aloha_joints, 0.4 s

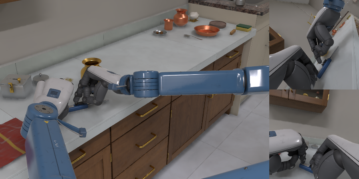R joints 57 2 -69 61 -10 -38 98, 976 213 44, 48 48 -74, 87 -13 48, 0, tips 30 63 114, 25 68 177, 8 62 105, -14 57 94, -31 55 85. L joints 47 38 -49 67 -58 20 97, 989 268 30, 62 -27 -74, -49 60 -63, 0, tips 30 -63 114, 24 -72 178, 8 -62 106, -14 -57 94, -32 -55 85. Torso joints 203. Camera 124 649 594, 68 -55 -48, -63 -78 1
[0.818, 0.670, -0.854, 1.165, -1.011, 0.353, 1.696, 0.00, 0.030, -0.063, 0.114, 0.024, -0.072, 0.178, 0.008, -0.062, 0.106, -0.014, -0.057, 0.094, -0.032, -0.055, 0.085, 0.990, 0.034, -1.202, 1.068, -0.181, -0.656, 1.710, 0.00, 0.030, 0.063, 0.114, 0.025, 0.068, 0.177, 0.008, 0.062, 0.105, -0.014, 0.057, 0.094, -0.031, 0.055, 0.085, 0.203]

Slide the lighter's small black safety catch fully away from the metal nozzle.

[0.817, 0.668, -0.856, 1.161, -1.013, 0.354, 1.694, 0.00, 0.030, -0.063, 0.114, 0.025, -0.063, 0.175, 0.008, -0.062, 0.106, -0.014, -0.057, 0.094, -0.031, -0.054, 0.085, 0.984, 0.026, -1.198, 1.045, -0.197, -0.640, 1.717, 0.00, 0.030, 0.063, 0.115, 0.024, 0.069, 0.178, 0.008, 0.062, 0.105, -0.014, 0.057, 0.094, -0.031, 0.055, 0.085, 0.202]
